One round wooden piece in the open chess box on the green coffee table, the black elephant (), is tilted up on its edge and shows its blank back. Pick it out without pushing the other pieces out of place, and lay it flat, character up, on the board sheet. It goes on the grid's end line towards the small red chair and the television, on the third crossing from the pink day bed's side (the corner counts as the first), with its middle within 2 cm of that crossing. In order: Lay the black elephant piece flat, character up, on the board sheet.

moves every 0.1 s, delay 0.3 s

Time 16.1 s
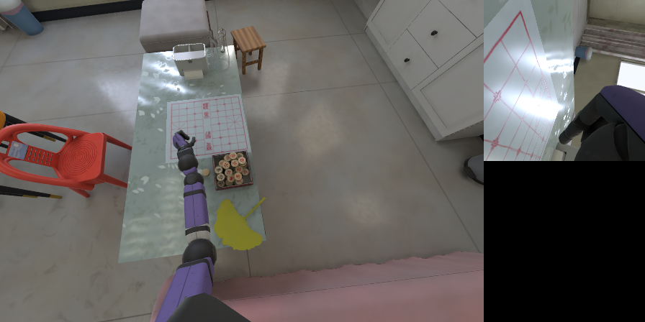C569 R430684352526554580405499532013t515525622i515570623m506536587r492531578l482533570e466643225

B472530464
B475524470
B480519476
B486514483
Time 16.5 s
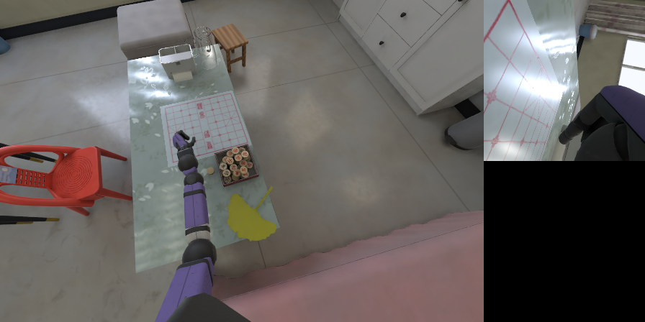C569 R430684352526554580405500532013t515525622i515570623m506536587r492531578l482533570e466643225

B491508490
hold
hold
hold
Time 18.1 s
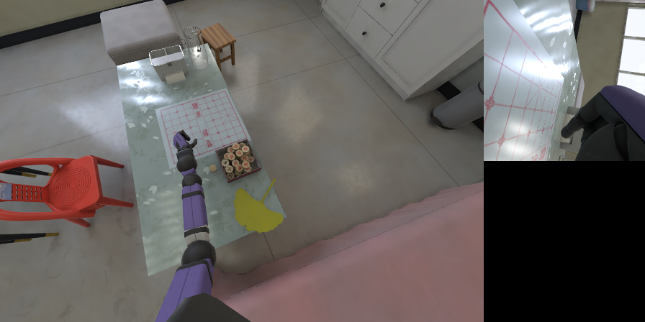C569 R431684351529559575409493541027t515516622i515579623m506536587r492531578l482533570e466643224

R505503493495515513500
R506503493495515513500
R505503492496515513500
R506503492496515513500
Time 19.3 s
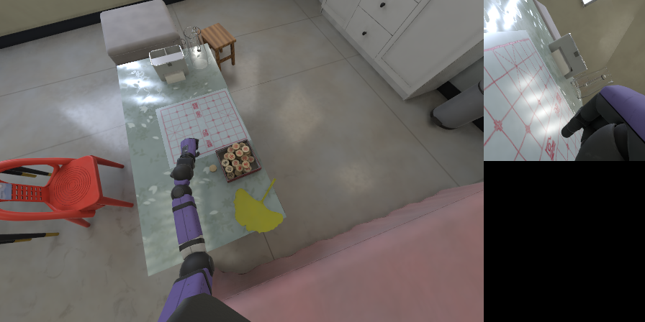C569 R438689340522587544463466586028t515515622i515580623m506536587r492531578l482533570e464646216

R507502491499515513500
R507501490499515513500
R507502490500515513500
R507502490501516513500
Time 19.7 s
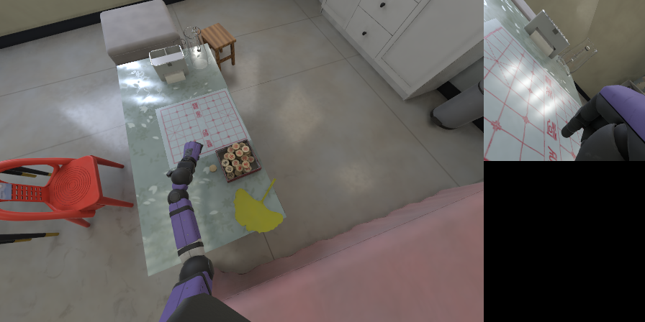C569 R441690336514591539490462592028t515515622i515580623m506536587r492531578l482533570e464646213

R508502490501516513500
R507502490501515513500
R508502489501515513500
R508503489501515513500
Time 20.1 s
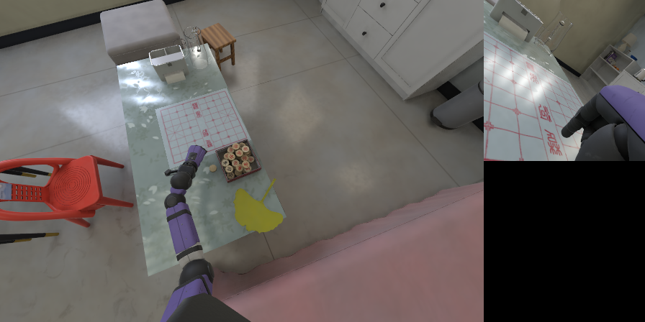C569 R443691331504593537517463591028t515515622i515580623m506536587r492531578l482533570e464647210

R508503489502515512500
R509502489502516512500
R509502488503516512500
R509502488503515512500
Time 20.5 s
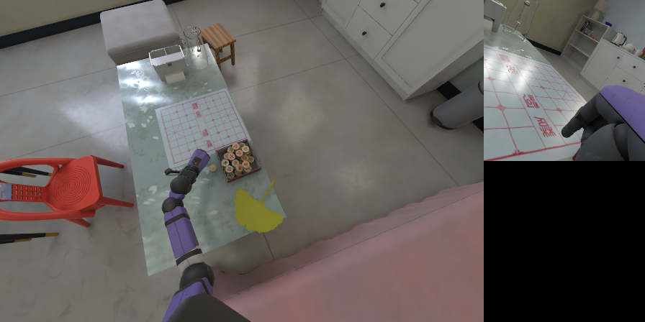C569 R446692327495592539543467584028t515515622i515580623m506536587r492531578l482533570e464648208

R510503488503515512500
R510502487503516512500
R510502487504516512500
R510502487504516512500
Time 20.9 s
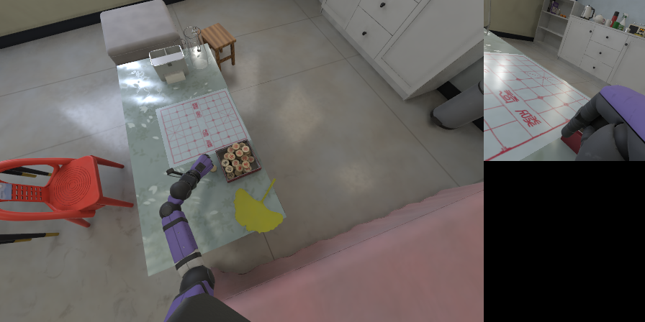C569 R450692322488589545566473570028t515515622i515580623m506536587r492531578l482533570e465648205

R511503487504516512500
R511502487505516511500
R511502486505515511500
R511503486505514510500
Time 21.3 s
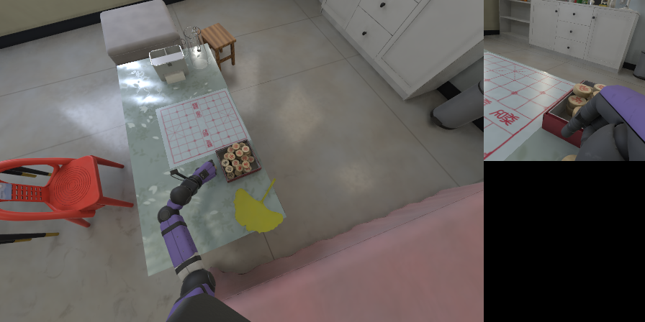C569 R454693317484583553584483552028t515515622i515580623m506536587r492531578l482533570e465649203

R510503487504514509500
R508503490504511507500
R505502493503508506500
R503502495
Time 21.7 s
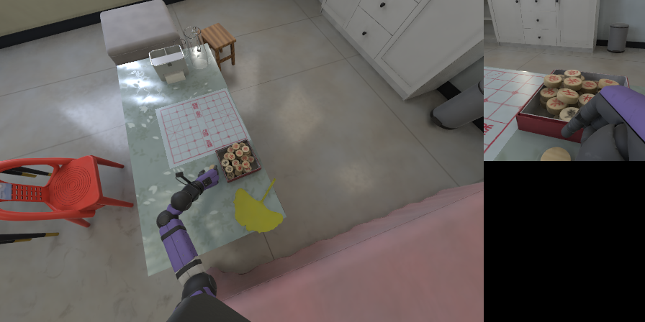C569 R458694312484576563595494532028t515515622i515580623m506536587r492531578l482533570e466649201

R501501498500502501500
hold
hold
R500504505t500501500i500499500
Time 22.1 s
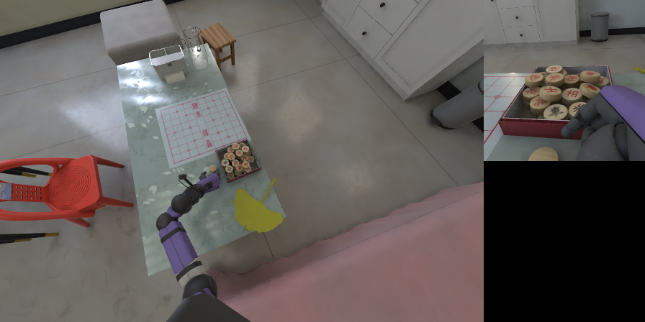C569 R460694309485573567597500522028t515515622i515580623m506536587r492531578l482533570e467649200

R501508509t500504500i500498500m500500499l501500500
R500510512t500501500i500499500m501500500l500500501
R500509510t500503500i500499500l501500500
R500509507t500507499i500494500m500499497r500499497l501499498
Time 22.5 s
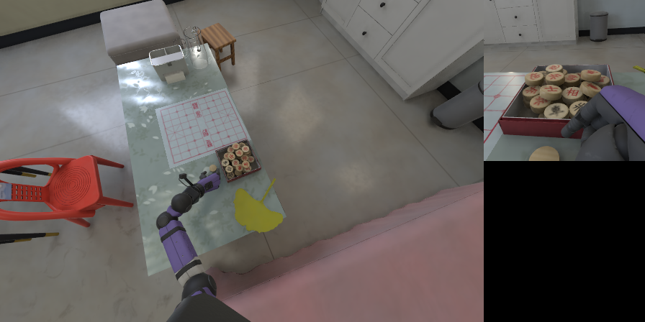C569 R460696310485573567598500522027t515516622i515579623m506536587r492531578l482533570e466649200

R500509505t501511498i501490499m500498496r500499496l501499496
R499508504t500499500i500500499m500500501r499500500l500500501
R499506503t499493501i499506500m500501503
R500505502t499491501i499508500r500501502
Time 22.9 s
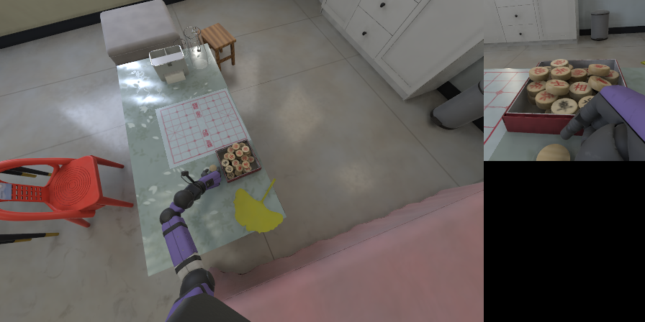C569 R460700314485573567598500522019t515521621i515575623m507536585r492531577l482532569e465648203

R500504502
Rt500498500i500501500
hold
R500500500
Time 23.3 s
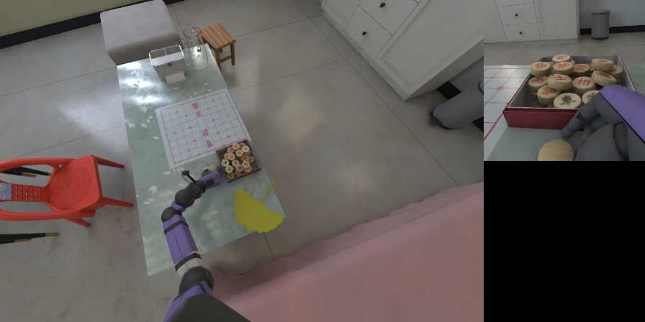C569 R460702315485573567598500522026t515517622i515579623m507536587r491531578l482532570e464648205

hold
R500501500
hold
R500501500
R500501500
R500501500
hold
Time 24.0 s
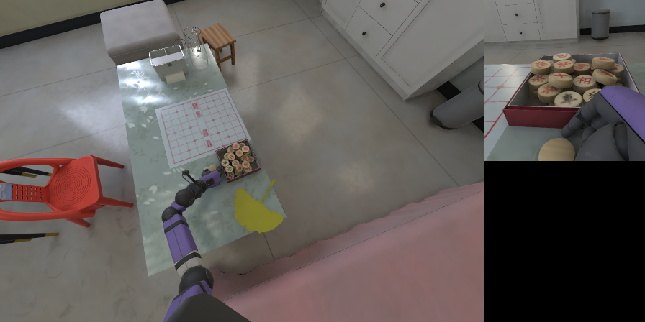C569 R460703315485573567598500522027t515516622i515579623m507536587r492531578l482532570e464648205

hold
Rt500505500i500494500
hold
Rt499504500i500495500
Ri500496500
hold
Rt499503500
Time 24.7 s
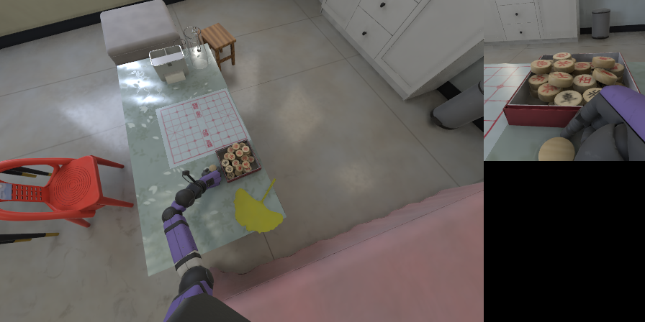C569 R460703315485573567598500522021t516519622i515574623m507536587r492531578l482532570e464648205

Rt499502500i500498500
Rt500507499i501493499m500499498r500499497l501500499
Rt500511497i501488498m500498496r500499496l501499496
Rt500510498i501491499m500498496r500499496l502499496
R500499500t499506499i500496500m500498496r500499496l502499496
R500495500t499504499i500497500m500498496r500499496l501499496
R500491500500499499500m500498496r500499496
